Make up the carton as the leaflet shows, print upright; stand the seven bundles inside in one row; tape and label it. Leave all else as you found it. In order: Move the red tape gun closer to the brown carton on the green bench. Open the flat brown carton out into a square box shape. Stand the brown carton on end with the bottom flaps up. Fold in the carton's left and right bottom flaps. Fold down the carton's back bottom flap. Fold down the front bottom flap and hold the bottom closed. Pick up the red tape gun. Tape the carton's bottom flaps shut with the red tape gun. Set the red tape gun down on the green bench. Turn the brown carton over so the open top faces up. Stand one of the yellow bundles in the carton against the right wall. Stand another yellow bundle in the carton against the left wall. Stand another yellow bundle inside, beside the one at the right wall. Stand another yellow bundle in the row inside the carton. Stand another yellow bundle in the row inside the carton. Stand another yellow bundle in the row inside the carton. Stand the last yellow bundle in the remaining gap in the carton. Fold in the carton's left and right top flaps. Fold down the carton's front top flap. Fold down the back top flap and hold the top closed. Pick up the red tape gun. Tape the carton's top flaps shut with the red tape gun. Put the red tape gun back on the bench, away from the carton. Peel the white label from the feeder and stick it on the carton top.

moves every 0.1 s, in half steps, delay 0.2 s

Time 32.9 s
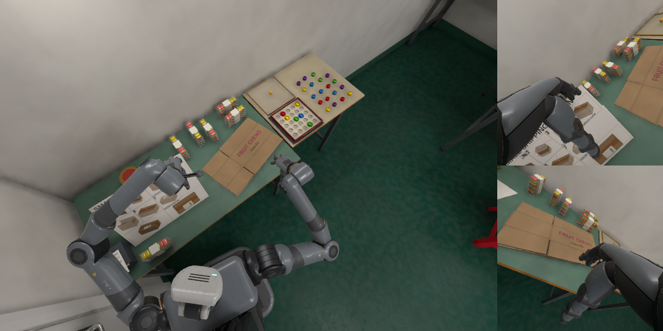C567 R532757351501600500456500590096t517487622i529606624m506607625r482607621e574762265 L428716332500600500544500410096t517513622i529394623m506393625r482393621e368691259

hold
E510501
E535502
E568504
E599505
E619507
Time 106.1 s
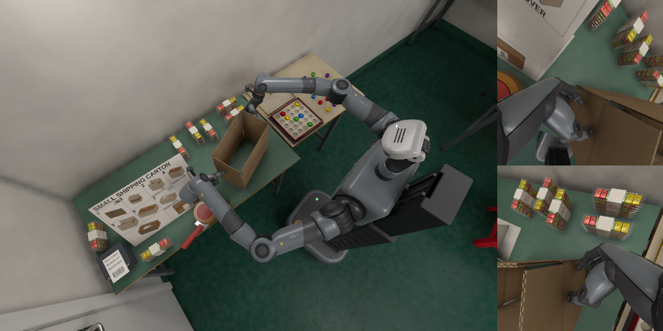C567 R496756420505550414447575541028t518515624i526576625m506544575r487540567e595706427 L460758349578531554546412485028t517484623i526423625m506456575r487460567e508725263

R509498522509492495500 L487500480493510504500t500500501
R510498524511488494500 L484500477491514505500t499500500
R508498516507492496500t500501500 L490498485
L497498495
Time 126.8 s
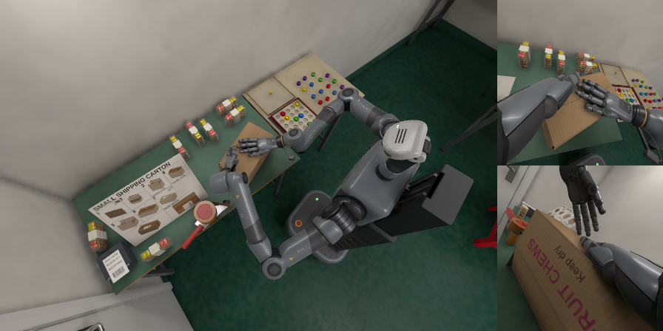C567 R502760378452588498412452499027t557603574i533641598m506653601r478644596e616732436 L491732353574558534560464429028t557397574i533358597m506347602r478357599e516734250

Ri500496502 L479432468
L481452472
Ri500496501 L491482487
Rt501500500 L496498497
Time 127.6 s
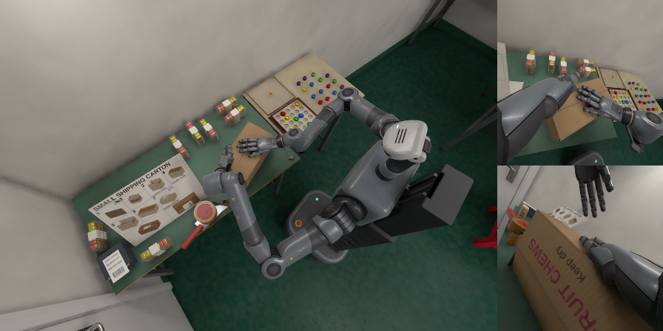C567 R502760377452588498412452499028t558604574i533642595m506654601r478645596e615732436 L488718347574558534560464429028t557397574i533358597m506347602r478356597e514728251

Ri499495506m500498502r500498503 L494502501
Rt502499501i499495506
Ri500498503m500498502r500497503
Ri500498503m500498502
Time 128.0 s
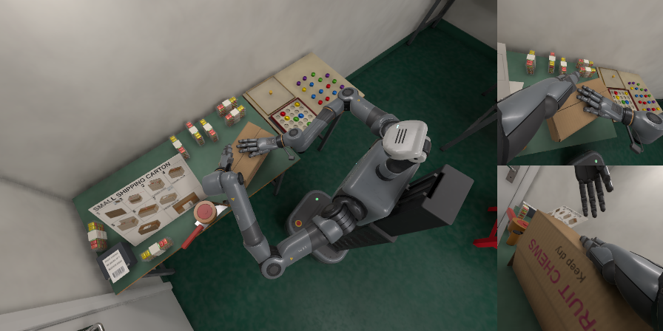C567 R502760377452588498412452499028t558604574i533643595m506654600r478646596e615732436 L488718347574558534560464429028t557397574i533358597m506347602r478356597e514728251

Rt503498501i500497504m500498502
Rt503499500i499496505r500498502 Lt501500500
Ri499496505m500498503 Lt515512507i499506507m500503504r500501501
Rt503499500i499495506m500497503 Lt523538524i498516516m500513512r501508508
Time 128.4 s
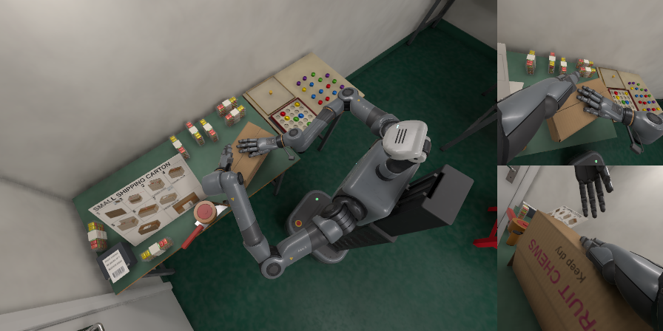C567 R501760377452588498412452499028t557603574i533643596m506653601r478645597e615732436 L488718348574558534560464429028t557397574i533358597m506347602r478356597e514728251

Rm500498503 Lt510568541i497525521m500529519r502518515
Lt472589544i497525518m500535518r502523517
Rt504498500 Lt445582528i498519511m500532511r503527516
Lt447555510i499514507
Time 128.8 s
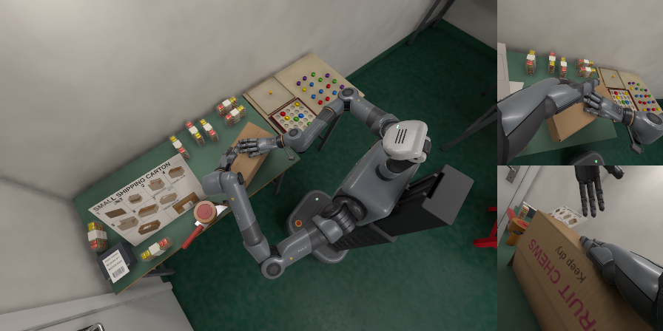C567 R502760377452588498412452499027t558604574i533642597m506652602r478644597e616732436 L488718348574558534560464429046t579428595i532371611m506360613r479363604e514728251

Rt504498500i499497504m500499501 Lt471528498m500509501r501514506
Lt487511497
Rt503499500i499497503 Lt493504498m500501500
Rt502499500
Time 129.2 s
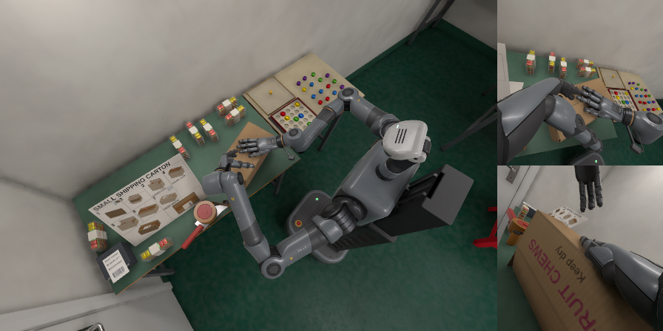C567 R502760377452588498412452499028t557603574i533642597m506653602r478644597e616732436 L488718348574558534560464429096t524509623i529393623m506392624r482390620e514728251

Ri500498502
Rt503499501i499497503
Rt504498501
hold
Rt503499500r500498502
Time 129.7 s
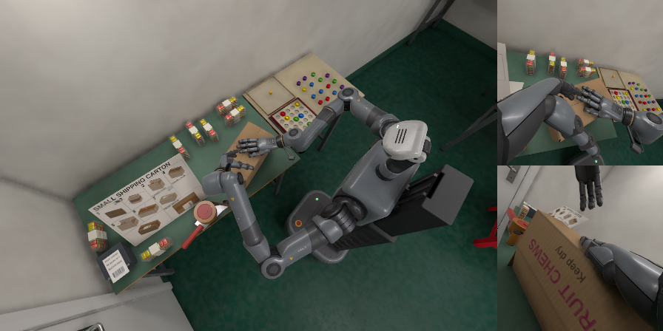C567 R502760377452588498412452499028t557603574i533642597m506653601r478644597e616732436 L488718348574558534560464429096t517513621i529394623m506393624r482393621e514728251

Rt503499500
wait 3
Ri500497503r500498503
Rm500498501
hold
Rr500498502
Rm500497503
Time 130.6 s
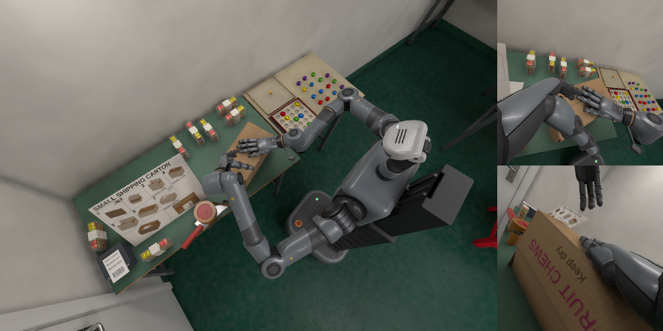C567 R502760377452588498412452499028t558603574i533642597m506653601r478644597e615732436 L488718348574558534560464429096t517513621i529394623m506393624r482393621e514728251

Rr500499501
Rt504498500r500498502
hold
Ri500498503
Rt503499500m500498503
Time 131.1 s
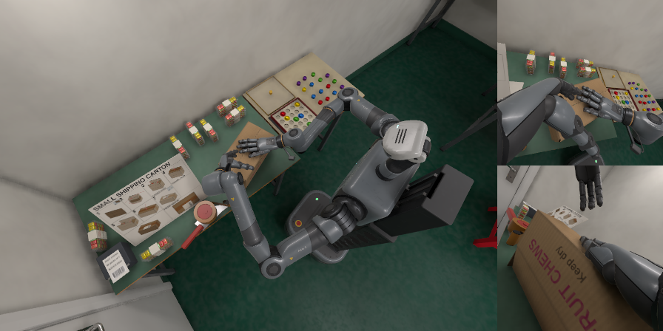C567 R501760377452588498412452499027t558603574i533642597m506652601r478644597e615732436 L488718348574558534560464429096t517513621i529394623m506393624r482393621e514728251

hold
Ri500498502
Rm500498502
Rt503498501m500499502
hold
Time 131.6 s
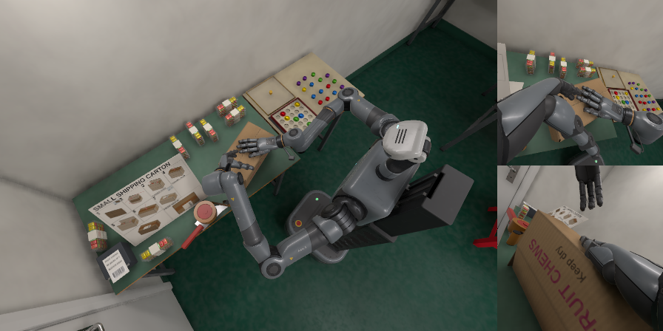C567 R502760377452588498412452499028t558603574i533643597m506653602r478644597e615732436 L488718348574558534560464429096t517513621i529394623m506393624r482393621e514728251

hold
Rt503499500
Rt502499500m500498503
hold
Rm500496504
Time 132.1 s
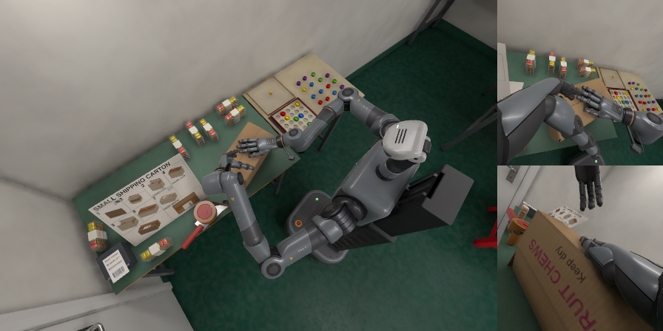C567 R501760377452588498412452499028t558603574i533643596m506653602r478644597e615732436 L488718348574558534560464429096t517513621i529394623m506393624r482393621e514728251

Rt504498500m500495505r500498503
Rt505498500m500499500
hold
Rt506498500m500500499r500498503
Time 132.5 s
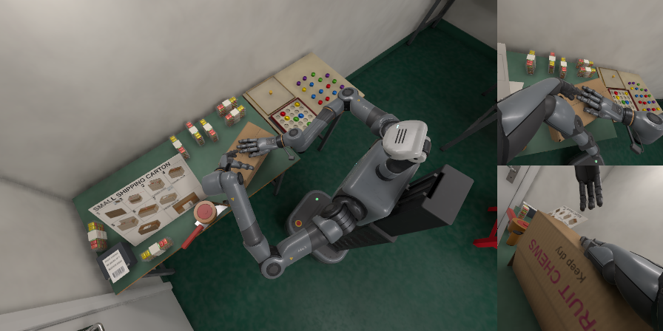C567 R501760377452588498412452499028t557603574i533642597m506652603r478644597e615732436 L488718348574558534560464429096t517513621i529394623m506393624r482393621e514728251

Rt505498500i500499501m500500499r500497503
Rt504498500m500500498r501496504
Rt501499500m500500498r500499500
Rt503498500i499500500m500500497
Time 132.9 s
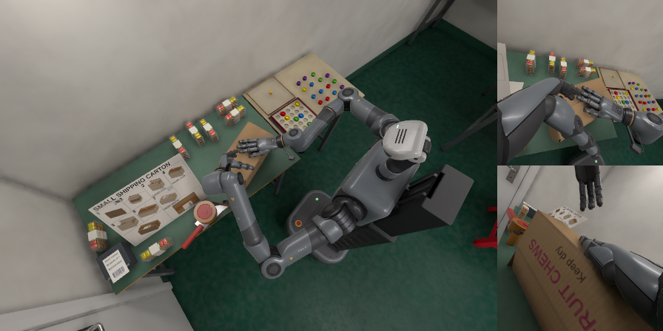C567 R501760377452588498412452499028t559603574i533642597m506652603r478644598e615732436 L488718348574558534560464429096t517513621i529394623m506393624r482393621e514728251

Rr500500499
Rm500500496r500500499
Rt497501501m500501496r500500499
Rt496502501i499500500m500499502r500499499
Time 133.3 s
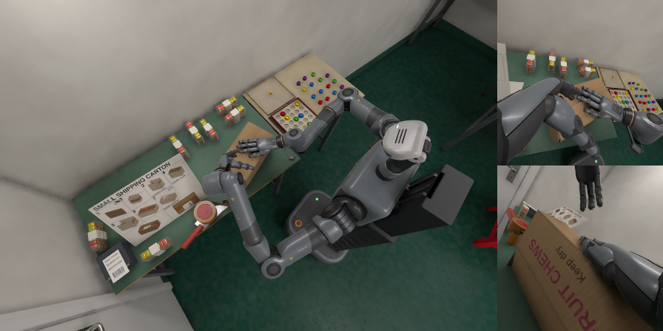C567 R501760377452588498412452498028t558602573i533642597m506652602r478643598e615732436 L488718348574558534560464429096t517513621i529394623m506393624r482393621e514728251

Rt494502501m500501502r500499499
Rt498501500m500500503r501495503
Rt498500500m500499502r500499498
Rm500500501r500499498
